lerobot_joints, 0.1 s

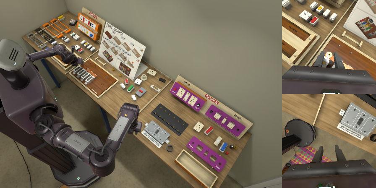R joints 109 68 -121 110 -74 2 85, 423 -337 133, 0 1 -100, 71 -71 0, 37. L joints -19 51 9 123 -70 -68 -46, 406 406 85, 41 39 -82, 69 -72 1, 31. Torso joints 810. Base. Camera 215 -730 1270, 30 44 -85, 83 -56 0
{"right_j1.pos": 109.0, "right_j2.pos": 68.3, "right_j3.pos": -121.5, "right_j4.pos": 110.1, "right_j5.pos": -74.4, "right_j6.pos": 2.0, "right_j7.pos": 85.3, "right_grip.pos": 34, "left_j1.pos": -18.9, "left_j2.pos": 50.6, "left_j3.pos": 9.3, "left_j4.pos": 122.8, "left_j5.pos": -69.9, "left_j6.pos": -67.7, "left_j7.pos": -45.5, "left_grip.pos": 28, "t1.pos": 809.7, "forward.pos": 0.0, "left.pos": 0.0, "turn_left.pos": 0.0}

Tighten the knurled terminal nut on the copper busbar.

{"right_j1.pos": 109.0, "right_j2.pos": 68.2, "right_j3.pos": -121.4, "right_j4.pos": 110.1, "right_j5.pos": -74.5, "right_j6.pos": 2.0, "right_j7.pos": 85.3, "right_grip.pos": 34, "left_j1.pos": -9.2, "left_j2.pos": 55.4, "left_j3.pos": 1.1, "left_j4.pos": 120.0, "left_j5.pos": -81.0, "left_j6.pos": -63.0, "left_j7.pos": -30.2, "left_grip.pos": 28, "t1.pos": 809.4, "forward.pos": -0.1, "left.pos": 0.0, "turn_left.pos": 0.0}
